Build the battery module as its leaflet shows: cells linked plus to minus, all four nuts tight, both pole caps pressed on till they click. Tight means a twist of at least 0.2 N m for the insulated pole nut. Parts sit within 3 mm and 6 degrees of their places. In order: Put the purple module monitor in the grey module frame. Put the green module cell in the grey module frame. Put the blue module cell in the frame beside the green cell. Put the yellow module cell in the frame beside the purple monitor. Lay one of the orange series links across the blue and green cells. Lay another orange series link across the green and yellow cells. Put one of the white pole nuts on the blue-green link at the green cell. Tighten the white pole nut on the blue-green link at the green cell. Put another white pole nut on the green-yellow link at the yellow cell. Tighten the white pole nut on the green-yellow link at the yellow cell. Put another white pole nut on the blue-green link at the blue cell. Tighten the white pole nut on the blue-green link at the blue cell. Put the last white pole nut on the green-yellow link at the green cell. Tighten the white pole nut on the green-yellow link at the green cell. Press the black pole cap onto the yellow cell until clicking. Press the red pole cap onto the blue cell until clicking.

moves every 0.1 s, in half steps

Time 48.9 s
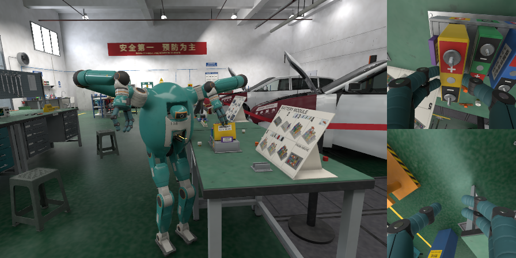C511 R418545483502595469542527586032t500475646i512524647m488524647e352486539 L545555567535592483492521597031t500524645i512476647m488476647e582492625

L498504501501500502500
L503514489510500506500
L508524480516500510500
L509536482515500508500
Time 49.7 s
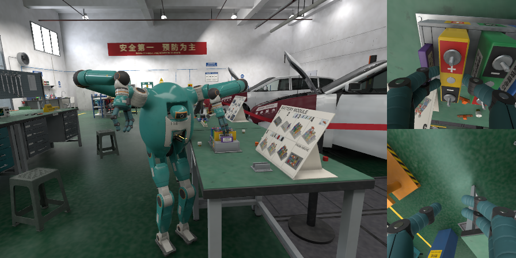C511 R418545484502595469542527586032t500475646i512524647m488524647e352486539 L547568564528596494491509599031t500524645i512476647m488476647e581500621

L498498501
hold
hold
L499498498500500500500t500486495i500511497m500511497
Lt500495499i500504499m500504499
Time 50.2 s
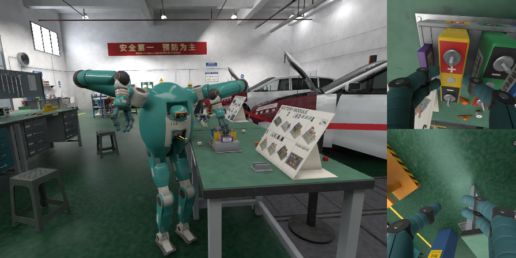C511 R418545484502595469542527586032t500475646i512524647m488524647e352486539 L547568564528596494491509599031t500524645i512476647m488476647e581500621

Lt500501500i500499500m500499500
Lt500502500i500498500m500498500
Lt500503500i500496500m500496500
L499492503t500503500i500495500m500495500
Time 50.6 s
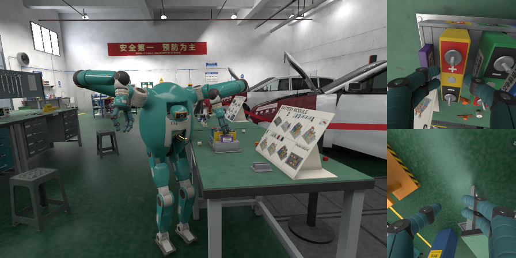C511 R418545484502595469542527586032t500475646i512524647m488524647e352486539 L547568564528596494491509599036t500527646i512475647m488474647e581500621

L504456503500498500500i500497500m500496500e499468512
L514422506496492502500m500498500
L542432516485476506500
L574470529477458512500t500495500i500505500m500506500
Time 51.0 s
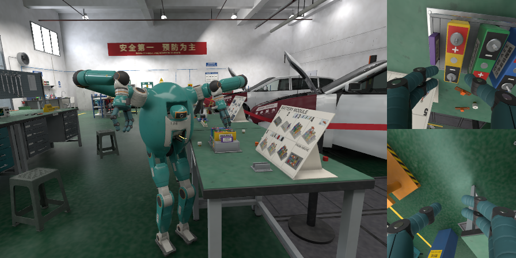C511 R418545483502595469542527586032t500475646i512524647m488524647e352486539 L551556566527596491482514597041t500529646i512472647m488470647e583493628

L595498534473448517500t500495499i500503499m500504499
L597514535476446519500t500487496i500509497m500510497
L595522534484444522500t500496499i500503499m500504499
L594526532491444523500t500492498i500506499m500507499
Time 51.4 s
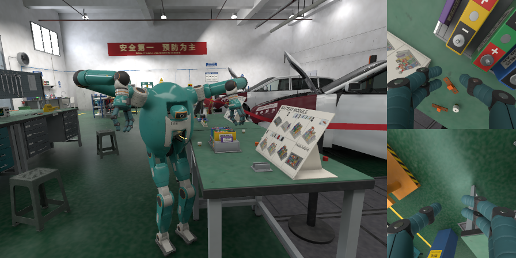C511 R418545484502595469542527586032t500475646i512524647m488524647e352486539 L572558573518597484443524578025t500520644i512478645m488478645e588496652

L594532530499444523500t500505502i500498502m500498502e501506549
L594536530505444522500i500498501m500498501
L592544529511446521500
L584554526515450519500
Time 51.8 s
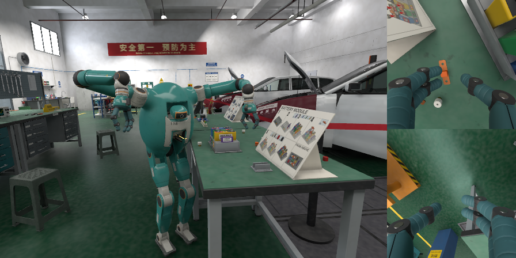C511 R418545484502595469542527586032t500475646i512524647m488524647e352486539 L593566581506600492412509547030t500524645i512477646m488477647e588498659

L558572517514464513500
L535582511508478507500
L516556505504490503500
hold
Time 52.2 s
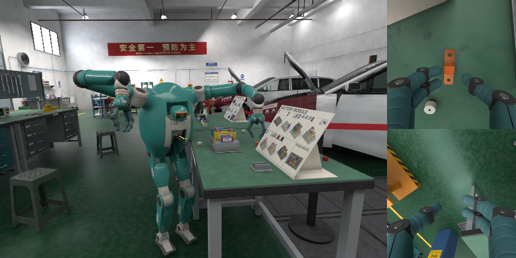C511 R418545484502595469542527586032t500475646i512524647m488524647e352486539 L602581584499600500404499529031t500525646i512476646m488477647e589505655

L500500500
hold
hold
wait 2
L502498499
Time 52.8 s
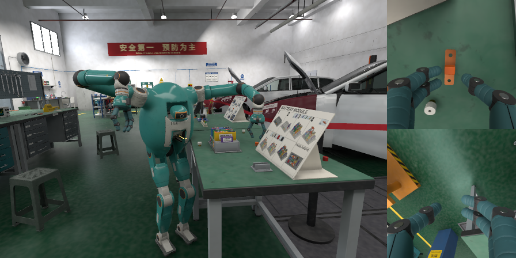C511 R418545484502595469542527586032t500475646i512524647m488524647e352486539 L602581584500600500404500530031t500525646i512476646m488477647e589505655

hold
hold
hold
L502522504
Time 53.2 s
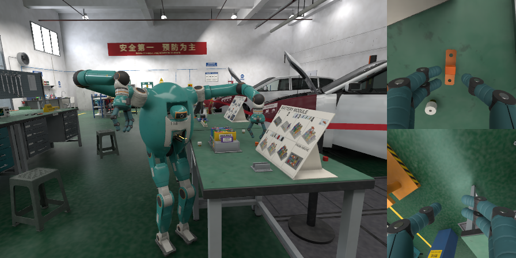C511 R418545484502595469542527586032t500475646i512524647m488524647e352486539 L602581584500600500404500530031t500525646i512476646m488477647e589505655

L505542504t500496500i500504500m500504500
L505548504t500495500m500505500
L503538501t500495500i500504500m500505500
L498522501t500495500i500504500m500505500
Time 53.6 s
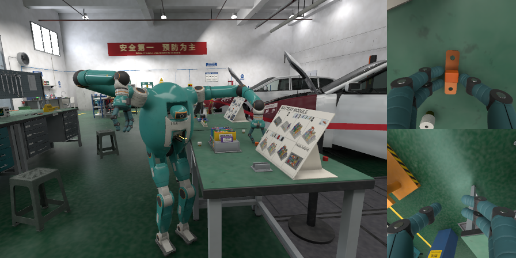C511 R418545484502595469542527586032t500475646i512524647m488524647e352486539 L603591585500600500405500530022t500520646i512480646m488481647e590509654

Lt500499500i500501500m500501500
L500500500t500495498i500503499m500504499
L500496500t500491496i500506498m500507497
L500478500t500494498i500503499m500504498e499486503
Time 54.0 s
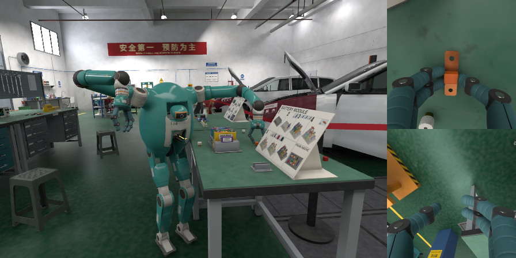C511 R418545484502595469542527586032t500475646i512524647m488524647e352486539 L603590585500600500405500530018t500517645i512482646m488483646e590509654

L500458500t500494498i500504499m500505498e498474505
L500448500t500493498i500505499m500506498
L500452500t500492497i500506498m500507498
L500470500i500507498m500508498
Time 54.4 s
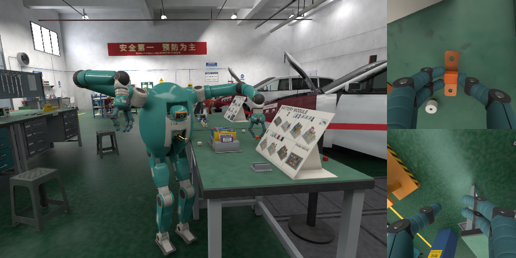C511 R418545484502595469542527586032t500475646i512524647m488524647e352486539 L603580585500600500404500530017t500517645i512482646m488483646e589504656

L500490500t500492497
Lt500491497
Lm500508497
L496496500
